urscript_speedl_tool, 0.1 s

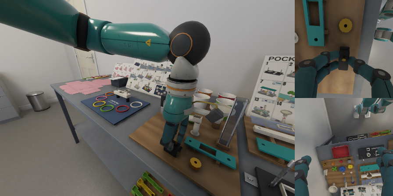R 358 -100 -207, 0 100 0, -70 0 72, 126, tips 0 -75 146, 12 74 147, -12 74 147. L 70 222 199, 0 100 1, -62 1 -79, 14, tips 0 16 145, 12 -15 146, -12 -16 146. Base. Head 46 24. Camera 270, 0 41 91, 100 0 0

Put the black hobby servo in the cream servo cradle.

speedl(in_tool([0.000, 0.000, 0.000, 0.00, 0.00, 0.00]), a=5) # right
rq_move(0) # right
set_thumb([0.000, 0.000, 0.000]) # right
set_index([0.000, 0.000, 0.000]) # right
set_middle([0.000, 0.000, 0.000]) # right
speedl(in_tool([-0.004, 0.004, -0.009, 0.00, 0.00, 0.00]), a=5) # left
rq_move(255) # left
set_thumb([0.000, 0.000, 0.000]) # left
set_index([0.000, 0.000, 0.000]) # left
set_middle([0.000, 0.000, 0.000]) # left
set_base([0.000, 0.000, 0.00])
set_head([0.00, 0.00])
